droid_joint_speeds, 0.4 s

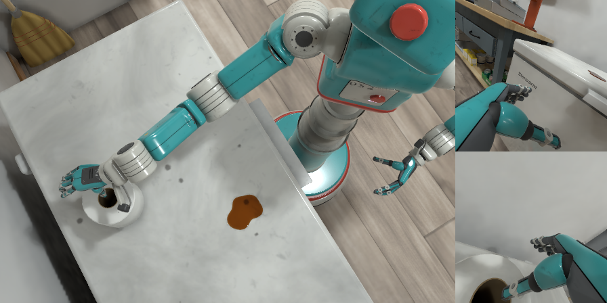R joints 42 39 12 64 -11 -63 52, 406 -494 982, 31 -26 -91, 25 -91 34, 63, tips 10 -8 81, 14 69 82, 3 70 83, -8 70 80, -19 69 67. L joints -35 46 -24 105 13 20 91, 182 107 817, 20 -93 -31, -96 -25 14, 63, tips 10 8 81, 14 -69 82, 3 -70 83, -8 -70 80, -19 -69 68. Torso joints 392. Camera 448 -182 1865, -22 -6 -97, -25 97 -1

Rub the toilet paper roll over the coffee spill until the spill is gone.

[-0.02, -0.03, -0.01, -0.12, -0.04, 0.13, 0.06, 0.00, 0.000, 0.000, 0.000, 0.000, 0.000, 0.000, 0.000, 0.000, 0.000, 0.000, 0.000, 0.000, 0.000, 0.000, 0.000, 0.00, 0.00, 0.00, 0.00, 0.00, 0.00, 0.00, 0.00, 0.000, 0.000, 0.000, 0.000, 0.000, 0.000, 0.000, 0.000, 0.000, 0.000, 0.000, 0.000, 0.000, 0.000, 0.000, 0.000]
